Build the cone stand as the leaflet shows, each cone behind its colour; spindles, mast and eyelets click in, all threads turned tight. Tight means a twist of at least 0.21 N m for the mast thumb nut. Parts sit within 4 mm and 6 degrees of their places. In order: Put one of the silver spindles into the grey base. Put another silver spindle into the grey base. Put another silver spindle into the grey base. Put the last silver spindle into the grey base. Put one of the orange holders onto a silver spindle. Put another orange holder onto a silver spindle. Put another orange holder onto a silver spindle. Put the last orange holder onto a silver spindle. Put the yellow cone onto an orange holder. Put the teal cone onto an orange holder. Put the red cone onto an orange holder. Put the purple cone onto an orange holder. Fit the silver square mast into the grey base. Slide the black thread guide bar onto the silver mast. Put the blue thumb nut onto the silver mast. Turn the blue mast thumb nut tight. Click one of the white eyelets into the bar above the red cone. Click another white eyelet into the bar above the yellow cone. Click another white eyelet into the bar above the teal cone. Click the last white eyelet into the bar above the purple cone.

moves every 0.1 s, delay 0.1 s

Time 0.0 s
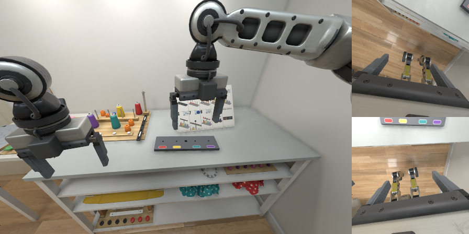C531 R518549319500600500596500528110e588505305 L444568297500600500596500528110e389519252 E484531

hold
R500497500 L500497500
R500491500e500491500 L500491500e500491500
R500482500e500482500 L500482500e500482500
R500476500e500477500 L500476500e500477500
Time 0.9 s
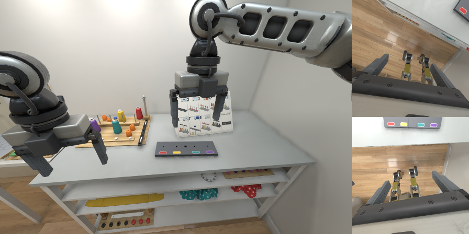C531 R518547319500600500596500528110e588505305 L444566297500600500596500528110e389519252 E484531

R500490500e501484501 L500490500e499485500
R500497500
hold
L500500500
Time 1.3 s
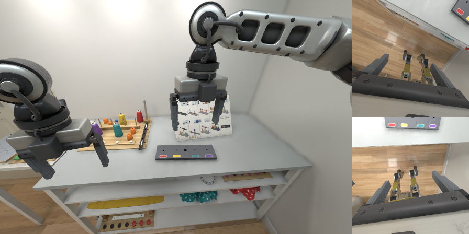C531 R518550319500600500596500528110e588506306 L444569297500600500596500528110e388520252 E484531

hold
hold
hold
L502500499499498498500
L504501497499496496500
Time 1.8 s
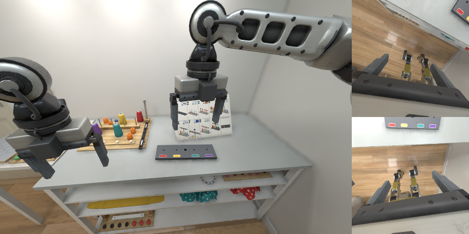C531 R518549319500600500596500528110e588506306 L444569297500600500596500528110e388520252 E484531

L507502495498493493500
L510502494496490490500
L514502493495486487500
L517500492493483484500e493505489
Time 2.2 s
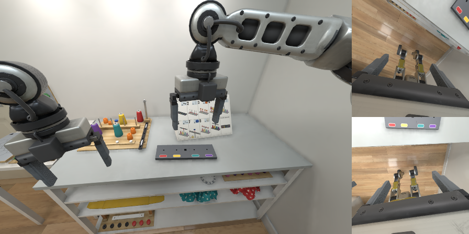C531 R518549319500600500596500528110e588506306 L448569295512599496591490540110e387522250 E484531

L519498491491480481500
L521494492489476479500
L522490492486473476500
L523484495483470474500e490512481
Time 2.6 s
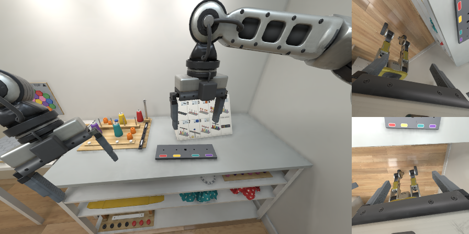C531 R518549319500600500596500528110e588505306 L456567292542590492568474569110e384525245 E484531

L521479499479467473500e489510477
L518473503476464471500
L512468509472462469500
L503464516468461466500
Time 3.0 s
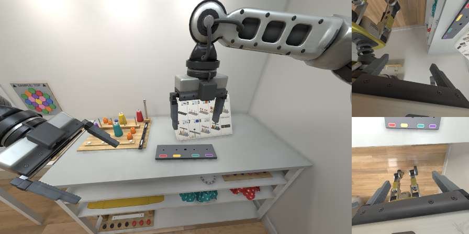C531 R518549319500600500596500528110e588505305 L465557292578562499514485598110e380530236 E484531

L493461523464461464500
L481461528460460461500
L468464533457460458500
L453471536455461455500
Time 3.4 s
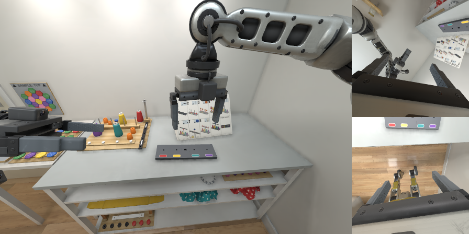C531 R518549319500600500596500528110e588505305 L460541302593520530465546581110e377535223 E484531

L439479536454462451500
L426490532454462447500
L415504525455462444500
L407518516457462441500
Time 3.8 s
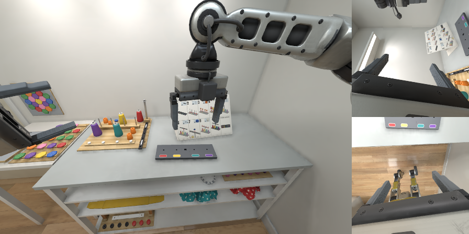C531 R518549319500600500596500528110e588505305 L432534317566493575496599512110e377539208 E484531

L404532503460462439500
L406544488463461437500
L412554472467459436500
L420560456470456437500
